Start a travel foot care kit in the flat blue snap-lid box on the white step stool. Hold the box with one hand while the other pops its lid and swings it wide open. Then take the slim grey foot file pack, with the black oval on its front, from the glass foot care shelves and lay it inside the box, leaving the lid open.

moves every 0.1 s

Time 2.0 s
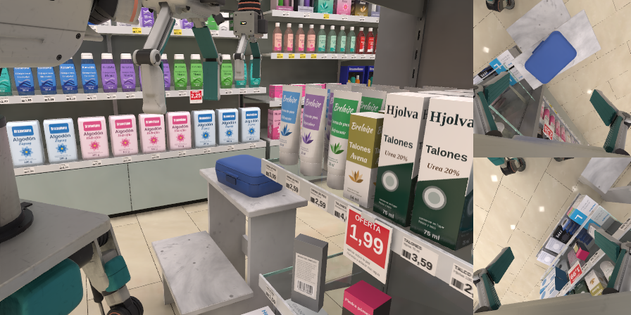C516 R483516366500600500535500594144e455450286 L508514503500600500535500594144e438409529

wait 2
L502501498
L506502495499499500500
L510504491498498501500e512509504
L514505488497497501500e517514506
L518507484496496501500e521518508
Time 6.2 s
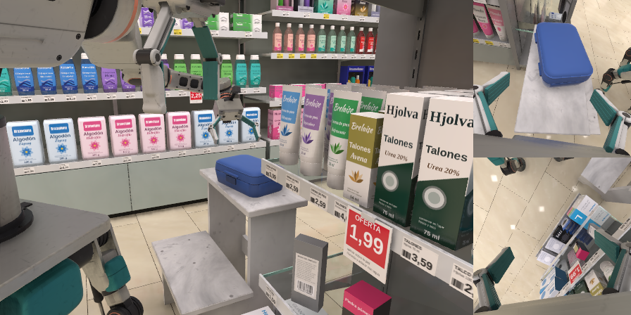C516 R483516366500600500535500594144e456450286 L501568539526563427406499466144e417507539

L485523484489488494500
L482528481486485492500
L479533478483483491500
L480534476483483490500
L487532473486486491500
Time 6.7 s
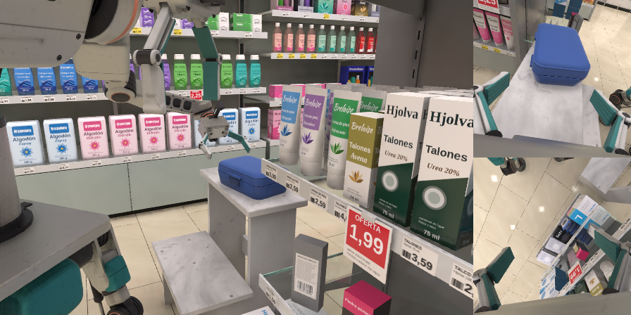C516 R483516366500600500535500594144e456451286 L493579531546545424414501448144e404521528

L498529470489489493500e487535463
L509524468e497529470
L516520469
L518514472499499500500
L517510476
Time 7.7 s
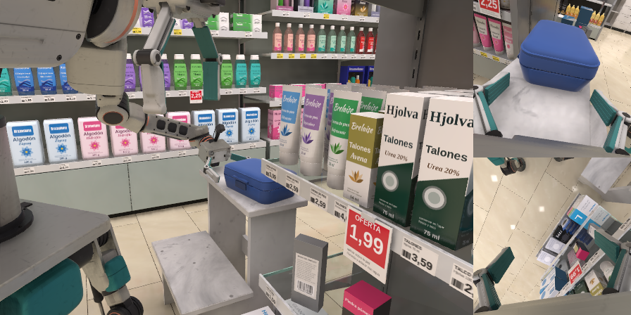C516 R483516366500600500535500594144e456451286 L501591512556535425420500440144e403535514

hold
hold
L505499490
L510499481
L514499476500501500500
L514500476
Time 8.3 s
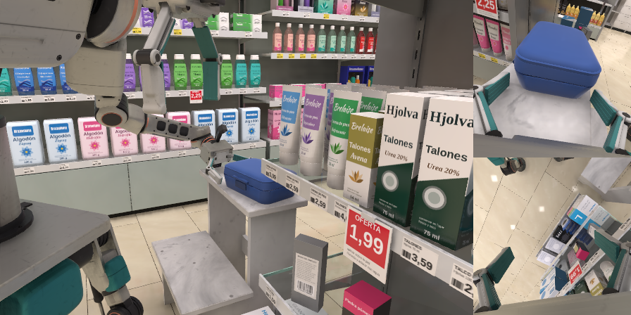C516 R483516366500600500535500594144e456451286 L503591508556535425420500440144e403536512

R500500500 L514500479
L513501481
L510500487
hold
hold
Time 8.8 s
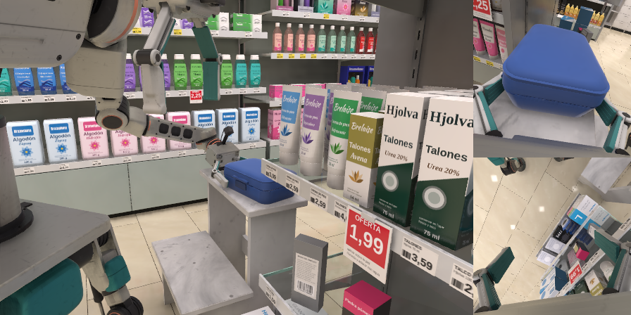C516 R483516366500600500535500594144e456451286 L508591501556535424419500441144e404538510

hold
hold
L500500500500500500460
L500500500500500500460
L500500500500500500460
L500500500500500500460
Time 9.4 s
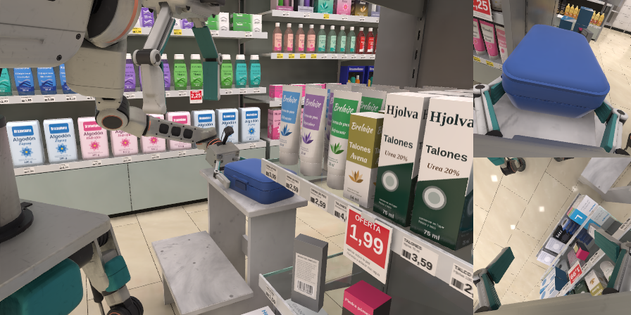C516 R483516366500600500535500594144e456451286 L508591501556535424419500441135e404538510

L500500500500500500490
L500500500500500500490
L500496500500500500490
L500487500e495499499
L500479500e491496501
L500474500
L499478499
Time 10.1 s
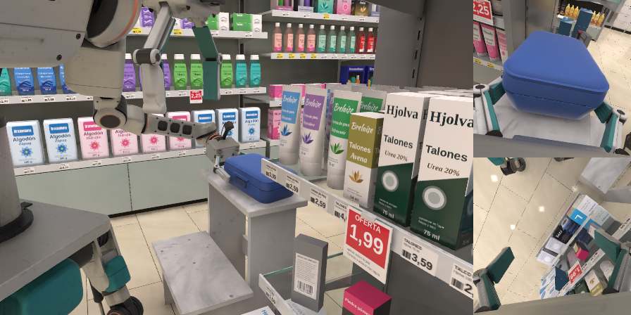C516 R483516366500600500535500594144e455450286 L508586501556535425420500441135e402537511

L500485500499500499500
hold
L500497500
hold
hold
hold
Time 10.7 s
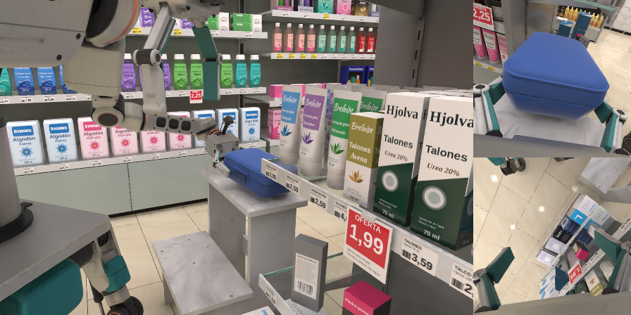C516 R483516366500600500535500594144e455450286 L508582501556535425420500441135e400536511

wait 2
R500502501501500500500
R499505504502500500500
R499510507504500501500e500507498
R498514511506500502500e500510497
R497519514508499502500e500513496
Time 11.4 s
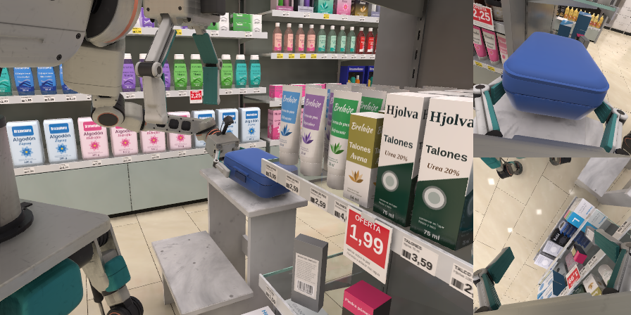C516 R482519369499600505535496594144e456452286 L508582501556535425420500441135e400536511

R496523518511500502500e500518494
R494526522513500503500e499522493
R492528527515501504500e499525493
R489529531518502505500e498528492
R486531534520503506500e497532491
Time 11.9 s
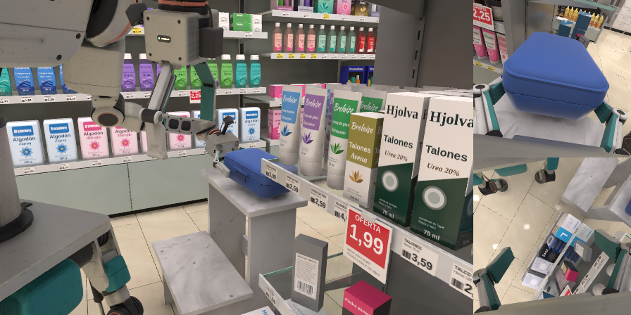C516 R479530379494597524536480591144e456461284 L508582501556535425420500441135e400536511

R484530537522504506500e495535490
R481528541523505507500e494537491
R479525544525507508500e492539491
R479522545527510510500e490541491
R478519545528512511500e488543490 L500500500
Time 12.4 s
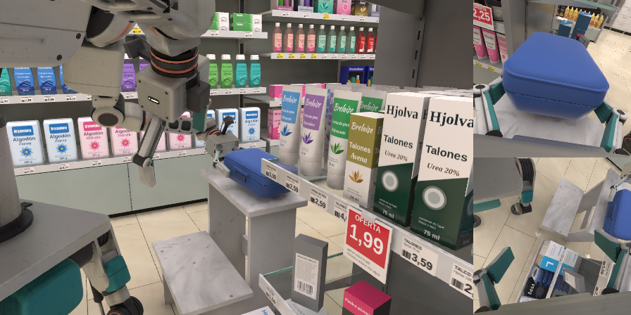C516 R472541396487583555548457576144e454475281 L508582501556535425420500441135e400536511

R478514544528514513500e486544491
R479510542528515514500e485545492
R482506539528517515500e483544492
R485503535528519515500e480544493
R488501531527520516500e479543494
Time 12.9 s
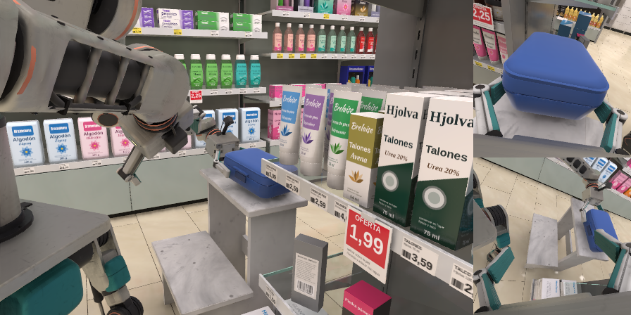C516 R464545413490553584572445543144e448492278 L508582501556535425420500441135e400536511

R490499526526521516500e477542495
R494499521525522517500e476541495
R497500515523523517500
R500500509521523516500
R501502504519522516500
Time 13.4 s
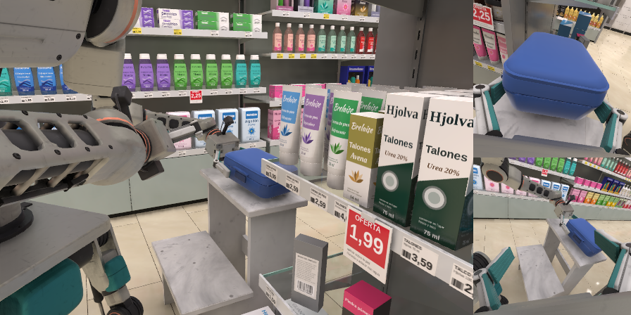C516 R462545420509523597590457501144e439508277 L508582501556535425420500441135e401536511

R502504500517521515500
R502506497516521514500
R503507494514520513500e477526499
R502509491512518512500e479523500
R502508490510516511500e482518500
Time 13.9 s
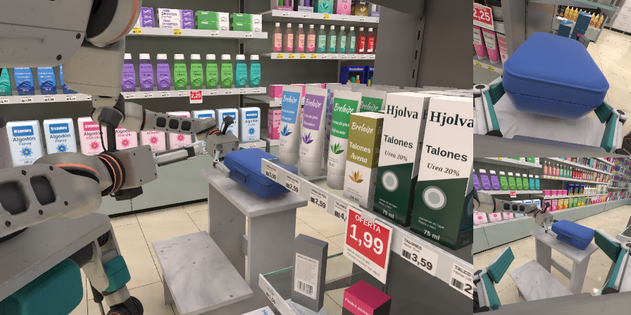C516 R463547418533507594593478469144e430519276 L508582501556535425420500441135e401536511

R502509490508515510500e483517500
R501509491506513509500e485514501
R501508492505511507500e487512501
R500507493504508505500e490509501
R500505495503506503500e493506500
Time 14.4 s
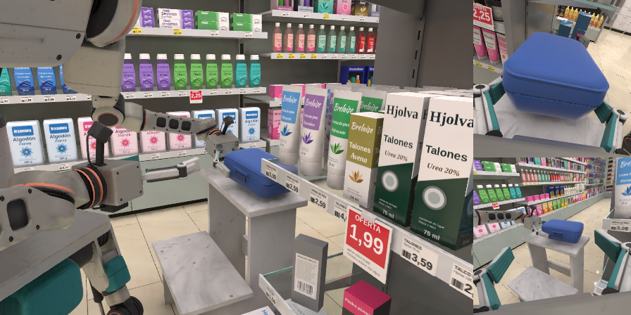C516 R464550415547504588588492453144e424525276 L508582501556535425420500441135e401536511

R500503497
hold
hold
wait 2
Le498493509
Le497487515
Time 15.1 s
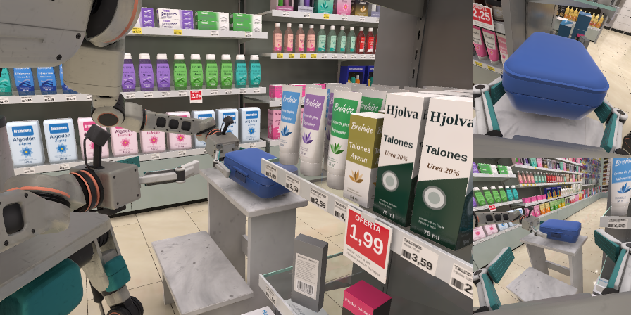C516 R464551414549504587587493451144e423526276 L508582501556534425420500441135e400535512

R499500501500500501460 L497498497e493485515
R498501504499502502460 L491494489499500499500e485489506
R496504508499504503460 L484489480498500498500e476494496
R495506511498506503460 L478485471e468497487
R494508513497507504460 L474483465497500497500
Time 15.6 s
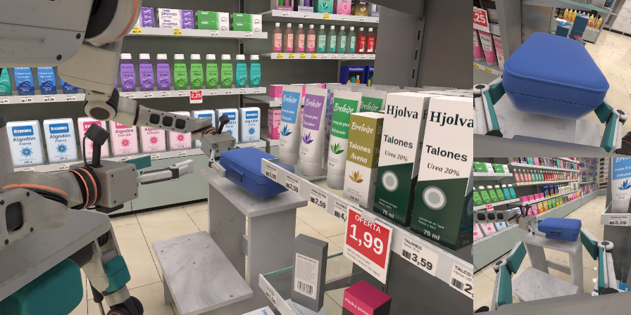C516 R463552416552506585585495448104e423527279 L504580496556533425420501440135e393531514

R493508516496508505460 L472481462
R492509517496508506460 L471481462496501497500
R491510518495509506460 L471480462
R491511517495509506460 L471480462496501497500e466495476
R491510518495509506460 L471481461e466495473
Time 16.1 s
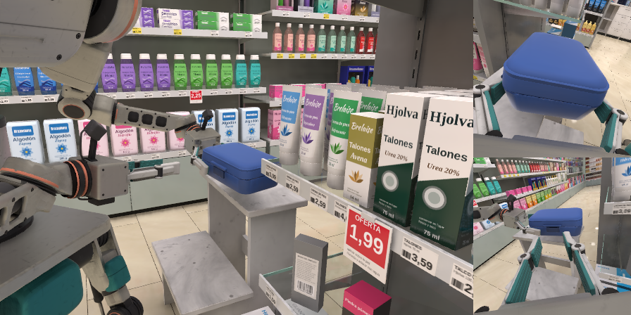C516 R460555423561515578579498439032e422533288 L492572480557530423420501440135e378529505

R492510517496509506468 L471481461497500497500e467494471
R493509516496508505500 L471481462497500497500e468492471
R494507514497507505500 L473482464497501497500e470489476
R495506512497506504500 L477484469497501498500e475485487
R496504509498505503500 L483487476497501498500e482485496
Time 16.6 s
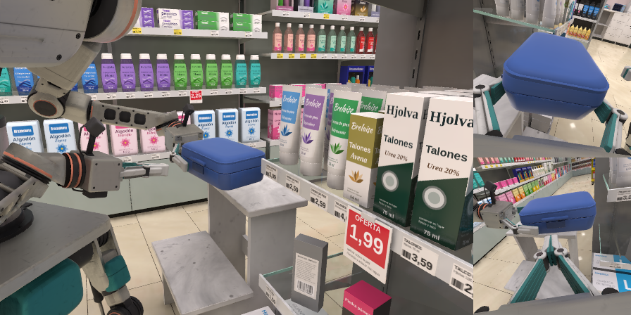C516 R457559429567523570572500431000e419540299 L481565465558525423420502440135e365525495

L489492486
R499501502499501501500
hold
hold
hold
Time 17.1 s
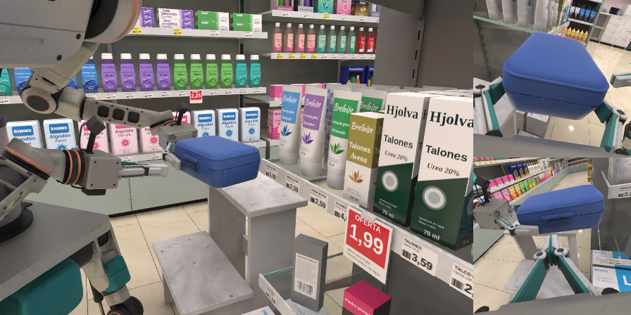C516 R456560431569525568571500429000e418542302 L478563462558524422419502441135e362522495

R510502508
R519504515501500499500
R526505520
R526504520
R522500517
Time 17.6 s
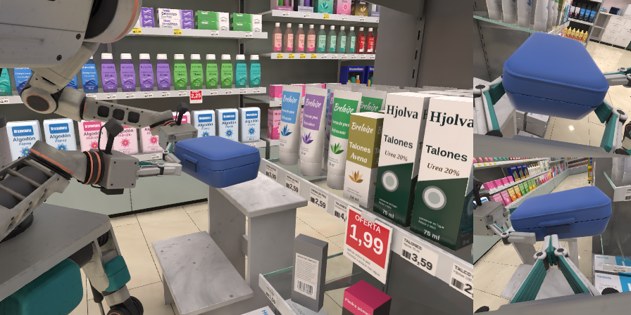C516 R464561437569524569571500429000e421541307 L478563462558524422419502441135e362522495

R516497512
R510490507
R505484504
R504478504
R506474505
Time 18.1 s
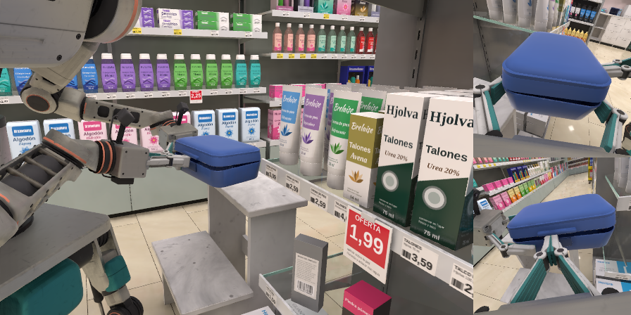C516 R468556440569524569571500429000e424540310 L479563462558524422420502440135e362522495

R513470508
R522467510501499499500
R531466511502497498500e530476505
R536466509503494497500 L500500500
R540467508505493496500
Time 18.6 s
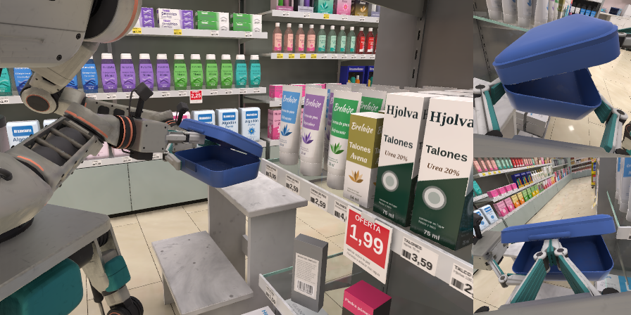C516 R478543443567521572573500432000e433533312 L478563462558524422420502441135e362522495

R542469507505492496500
R543472507505492495500
R543475507505492495500
R541480508505493496500
R539485508505493497500
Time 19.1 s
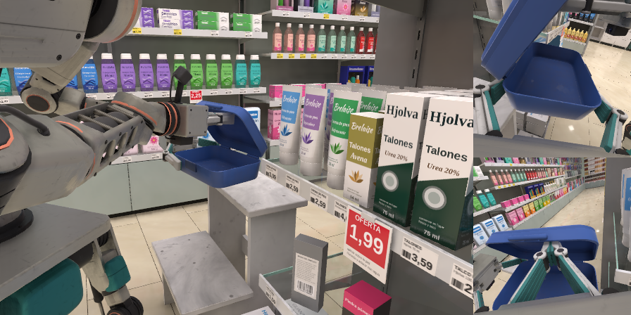C516 R496532447560511579580500440000e444521311 L478563462558524422420502441135e362522495

R537488508504494497500
R533491507504494497500
R523494505
R512497503
hold
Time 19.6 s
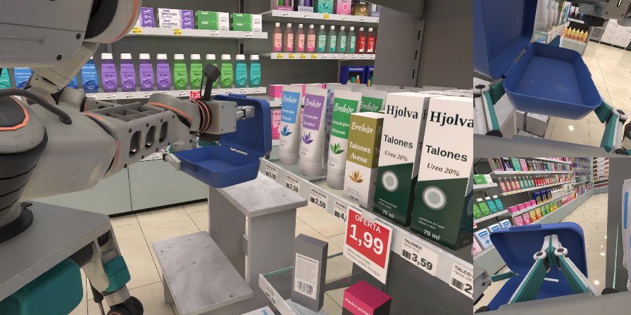C516 R506529449555506583584500445000e447518314 L478563462558524422419502441135e362522495

hold
hold
R490499493 L505503510500500500500
R480497484 L511507520501500500500
R471493473499500501500 L517512533502500501500
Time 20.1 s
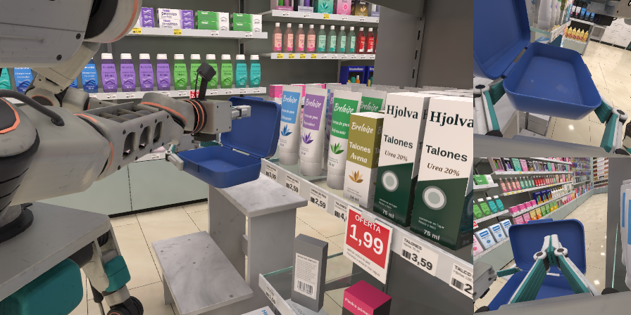C516 R502529446555506583583500445000e446519311 L480564465558524422419502441135e364523497

R467488465498500501500 L522515540502500502500e525506526
R471480458496500503500 L524517545503500502500e530506528
R477474453493500504500 L525517547503500502500e533507527
R487468450491501506500 L525517548503500502500
R494465450489501507500 L525517549503499502500
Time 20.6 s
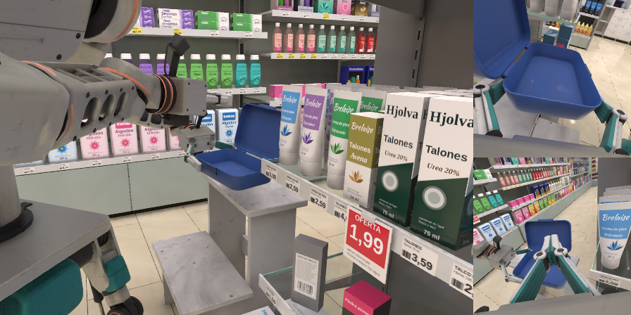C516 R493520428555516582583501444000e449506293 L490572484556529422419501442135e376525508

R499463450489501508500 L526517549503499502500
R501461449488500508500 L526517548503499502500
R501461449488500508500 L525519546503500502500e538503521
R501461449488501508500 L524520543503500502500e538504517
R501461449488501508500 L520523533
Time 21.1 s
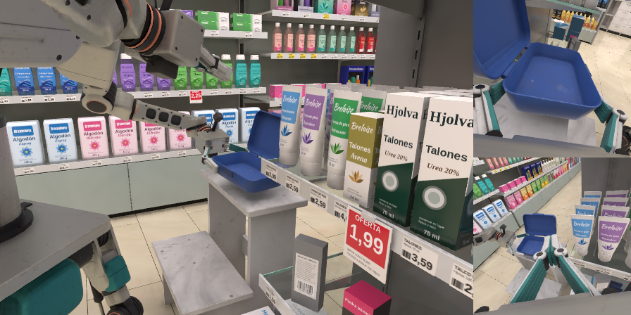C516 R493504408553534577582500443000e451470276 L500579503555533424419500442135e392526519

R502460449488501508500 L515524522
R502460449488501509500 L509524511
R501461451488501508500 L505521505
R501465458490501507500 L502519502
R501471466492501506500 L501516501
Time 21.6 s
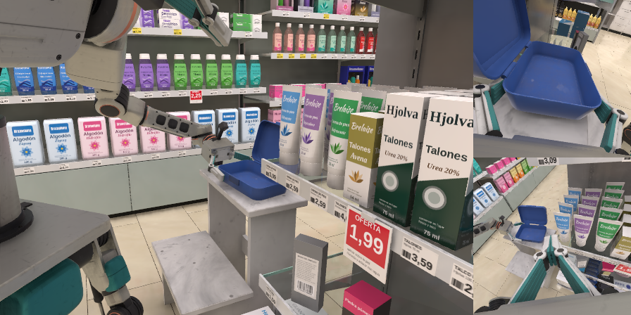C516 R493490388550551570582500442000e436427269 L503588507555533424419500441135e401529519

R502480478 L500513500
R502489488
R501495496498500501500
R501499499
L500500500501500500500
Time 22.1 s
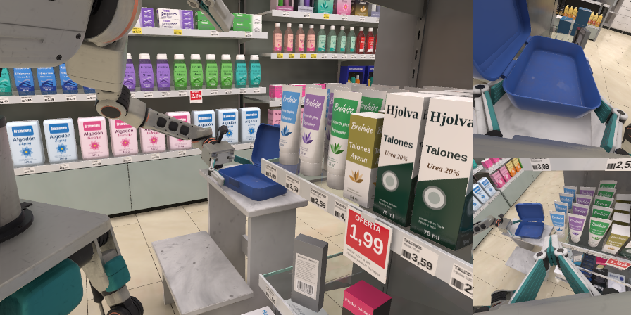C516 R494486384548555568581500442000e428412272 L503591507555534424419500441135e403530518

hold
R500500499
L500500500500500500510
hold
hold
hold
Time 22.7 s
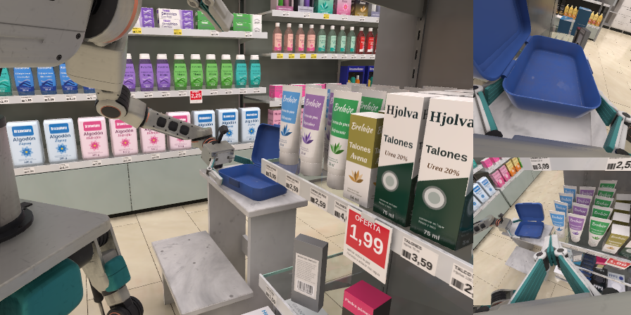C516 R494486384548555568581500442000e428412273 L503591507555534424419500441144e402530518

hold
Le499493507
Le501488513
L496498506
L489493516e494491506
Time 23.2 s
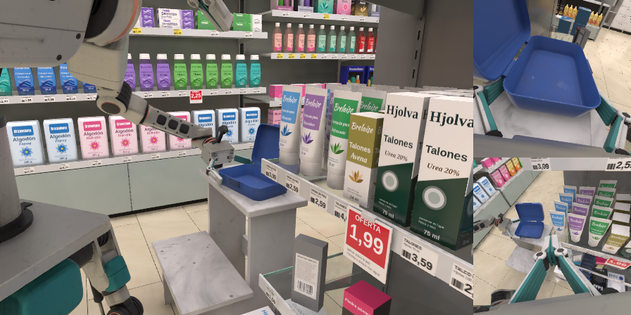C516 R494486384548555568581500442000e428412273 L503590508555534424419500441144e402528521

L480488527501499500500e488491505
L472483533502499500500e481486506
L461478534505496500500e464479505
L450471530509493500500e441470497
L439467523514490500500e422465485
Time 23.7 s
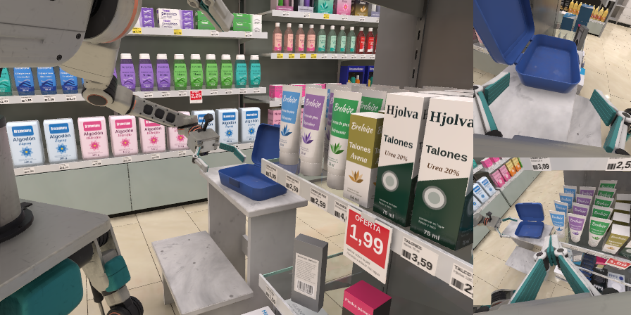C516 R494486384548555568581500442000e428412273 L488582520559540430422504437144e391521523

L434463516519490499500e413461472
L443469500524495498500
L463481477529504497500
L488495453532513497500
L507506437532520497500e485499484
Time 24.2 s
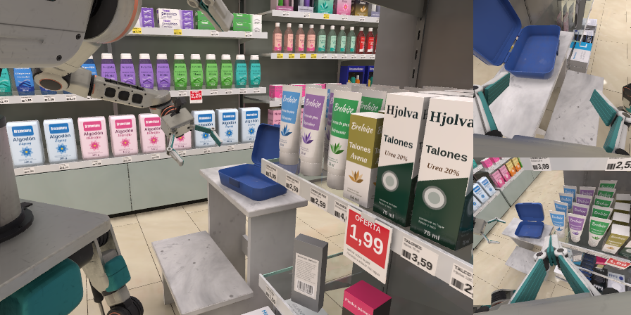C516 R494486384548555568581500442000e428412273 L472574514560561448422529445144e363508511

L518513429532524498500e500509493
Re500500500 L524515426532526498500e513517500
L525516426532527498500e524524504
L526516426532527498500e531532504
L526516427532526498500e542541501
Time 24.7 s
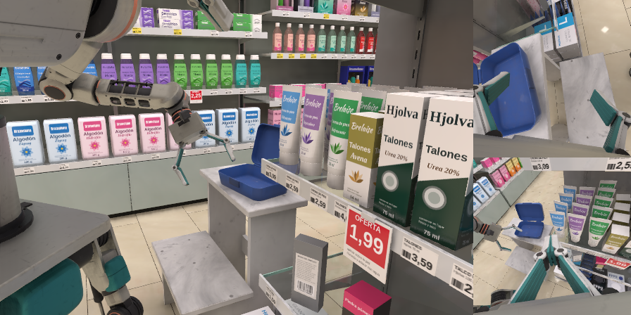C516 R494486384549555568581500442000e428412273 L481581483544581461411546494144e367515510

L526516428532526498500e552550495
L527515429533525498500e563556489
L527514430533526498500e571560478
L528514430533525498500
L528514429533526498500
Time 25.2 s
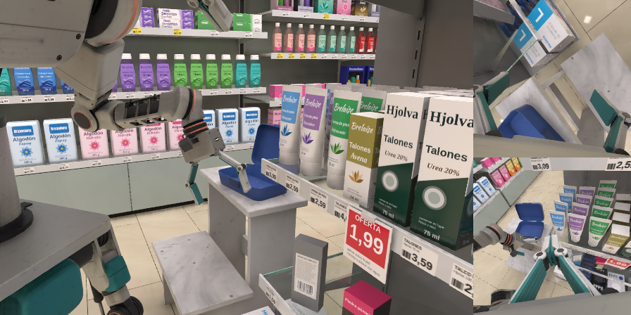C516 R494486384548555568581500442000e428412273 L491588453536592486420538546144e392538504

L528514428532525498500
L529514427532525498500
L531513427530521497500e563531426
L533512427527516495500e558521428
L535511431524511492500e553512432
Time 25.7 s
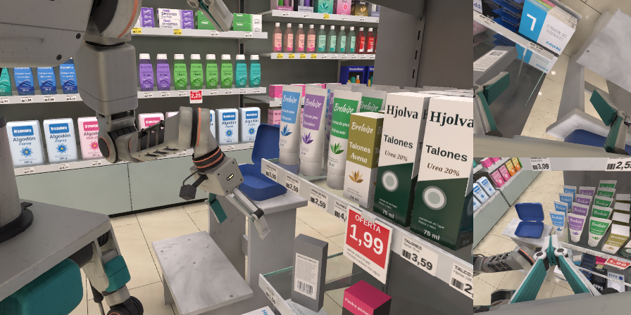C516 R494486384549555568581500442000e428412273 L504594424540591515440513579144e420555476

L536511434520506490500e548506436
L538510438518503488500e545500439
L538510440516501487500e544494440
L536509444514500487500e541490444
L531509451511500489500
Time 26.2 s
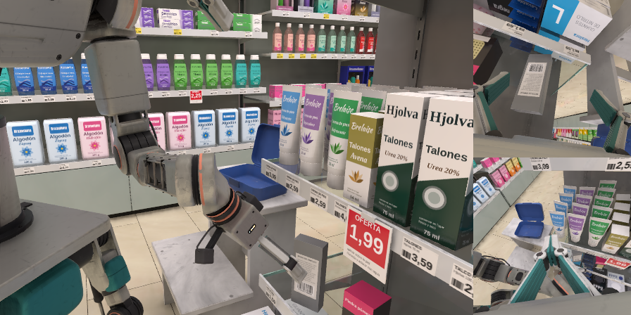C516 R494486384549555568581500442000e428412273 L519598399554576536443501582144e439554449

L523508464508500492500
L513505479
L505503491501500498500
hold
hold
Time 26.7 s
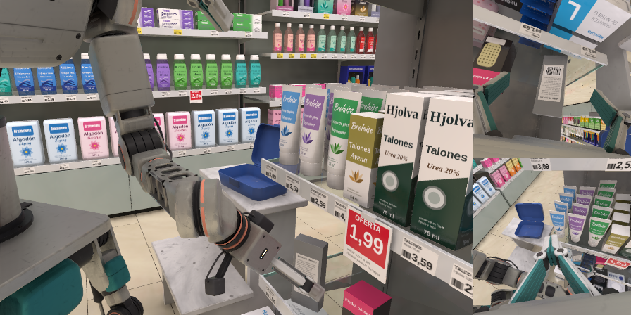C516 R494486384548555568581500442000e428412273 L524599392558570541443499582144e445551439

hold
hold
hold
L500502500
hold
hold
